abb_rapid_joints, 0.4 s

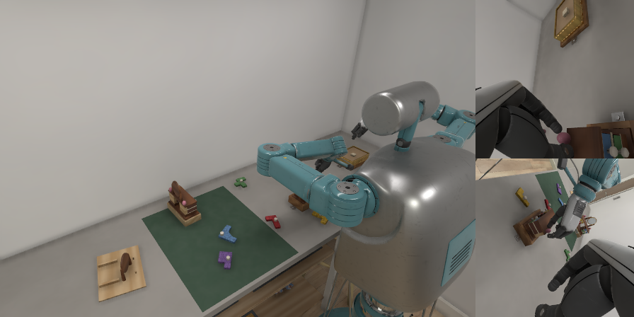R joints 100 87 -77 113 121 -67 -74, 450 -340 213, 39 0 -92, 1 100 0, 12, tips 15 28 124, 15 66 125, 7 44 74. L joints 98 4 -94 110 45 -81 54, 446 -89 109, 26 22 -94, -64 77 0, 9, tips 15 -30 125, 15 -64 126, 7 -43 71. Torso joints 236. Base. Camera -262 833 844, 70 -50 -51, -58 -82 1
T_ROB_R: MoveAbsJ [100.3,87.3,-76.9,113.3,120.6,-66.6,-73.5], vmax, fine, tool0;
T_ROB_R: g_MoveTo 11.8;
T_ROB_R: Set_thumb [15.0,27.7,124.1];
T_ROB_R: Set_index [14.9,65.5,125.3];
T_ROB_R: Set_middle [6.7,43.5,73.8];
T_ROB_L: MoveAbsJ [97.8,3.9,-94.1,109.9,44.7,-81.5,53.8], vmax, fine, tool0;
T_ROB_L: g_MoveTo 9.3;
T_ROB_L: Set_thumb [15.0,-29.6,124.7];
T_ROB_L: Set_index [15.1,-64.5,126.0];
T_ROB_L: Set_middle [6.7,-43.2,71.1];
Set_torso [236.0];
Set_base [0.0,0.0,0.0];

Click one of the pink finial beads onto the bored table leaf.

T_ROB_R: g_MoveTo 11.5;
T_ROB_R: Set_thumb [15.2,27.9,124.1];
T_ROB_R: Set_index [14.9,65.2,125.3];
T_ROB_R: Set_middle [6.6,43.6,73.1];
T_ROB_L: MoveAbsJ [98.7,3.8,-93.0,110.0,46.0,-82.2,53.3], vmax, fine, tool0;
T_ROB_L: g_MoveTo 9.6;
T_ROB_L: Set_thumb [15.2,-29.9,124.8];
T_ROB_L: Set_index [14.7,-64.0,125.2];
T_ROB_L: Set_middle [5.8,-44.0,74.3];
Set_base [0.0,0.2,0.0];
